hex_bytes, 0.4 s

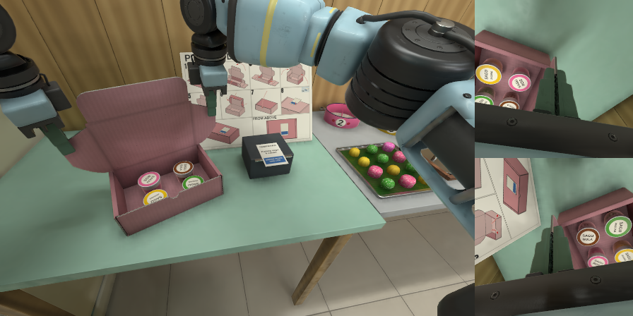R -65 224 452, -8 99 15, 28 17 -94, 2. L -327 224 301, -9 99 14, -67 -16 73, 2. Base. Head -16 40. Camera 405, 0 64 76, 100 0 0

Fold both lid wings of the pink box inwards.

7F68F880983E7D3BB3FFF7FD70C80B7C77DD457FFF800800800800800
